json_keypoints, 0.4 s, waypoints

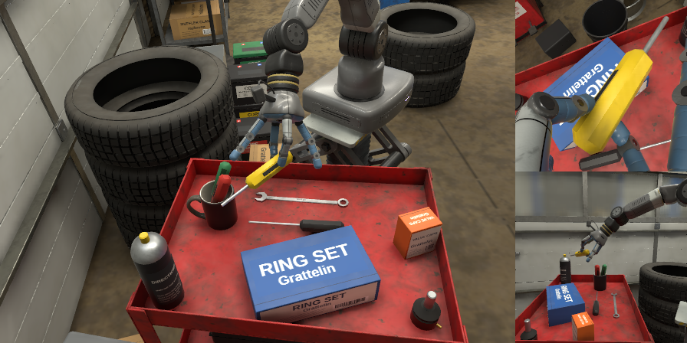R 169 -534 1046, 38 -59 -71, -70 32 -64, 20, tips 0 -16 122, 85 0 118, 0 17 122, -76 0 122. Camera 566 -969 1545, -54 52 -66, 74 67 -8
{"arm": {"points": [123.7, -463.5, 1131.2, 183.1, -540.6, 1058.3, 155.5, -527.8, 1033.0], "thumb": [0.0, -16.0, 121.9], "index": [84.8, 0.0, 117.6], "middle": [0.0, 17.0, 122.3], "ring": [-76.2, 0.0, 121.7]}}

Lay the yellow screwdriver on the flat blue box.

{"arm": {"points": [168.6, -504.9, 1089.5, 215.0, -569.9, 999.1, 190.9, -572.6, 992.2], "thumb": [0.0, 5.4, 108.2], "index": [85.4, 0.0, 117.3], "middle": [0.0, -13.5, 100.9], "ring": [-75.9, 0.0, 121.9]}}
